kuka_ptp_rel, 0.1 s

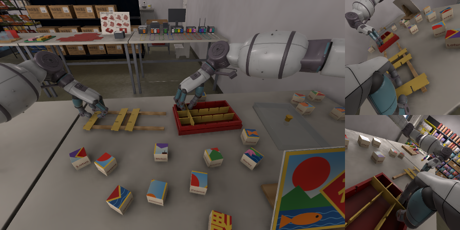R joints -40 121 70 92 138 -60 -76, 751 -265 43, 4 12 -99, -3 99 12, 13, tips 22 41 152, 30 76 154, 6 72 154. L joints 115 33 -72 67 112 -88 -78, 850 135 12, 0 0 -100, 36 93 0, 13, tips 24 -34 133, 26 -80 135, 9 -54 90. Torso joints 251. Base. Camera 268 -28 429, 73 -25 -63, -33 -94 0

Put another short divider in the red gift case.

R: PTP_REL {A1 1.42, A2 0.06, A3 -0.38, A4 0.16, A5 -0.22, A6 -0.42, A7 2.73}
R: GRIP(27.0)
R: SET_thumb({thumb_x -0.1, thumb_y 0.9, thumb_z -0.2})
L: PTP_REL {A1 0.64, A2 -0.02, A3 0.48, A4 0.40, A5 0.13, A6 -0.56, A7 1.15}
L: GRIP(0.0)
L: SET_index({index_x 0.0, index_y 1.0, index_z -0.1})
L: SET_middle({middle_x 0.0, middle_y -0.1, middle_z -2.4})
